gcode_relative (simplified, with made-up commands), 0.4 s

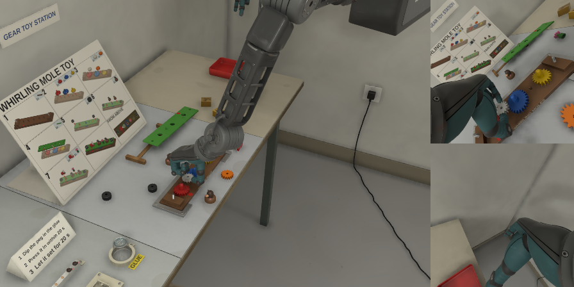R 560 25 200, -1 32 -95, 74 -64 -23, 72, tips 15 -12 123, 16 105 124, 6 44 75, -10 40 66. L 179 715 21, 4 11 -99, -99 -12 -6, 16, tips 17 -23 106, 18 -63 108, 7 -45 62, -10 -43 56. Base. Camera -514 1403 862, 52 -61 -59, -75 -66 1

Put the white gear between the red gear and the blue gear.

T1 G91 G1 X0.0 Y0.0 Z0.0 A0.0 B0.0 C0.0 S71.9
T2 G91 G1 X-1.8 Y1.9 Z-4.1 A-1.0 B-2.4 C1.0 S1.2
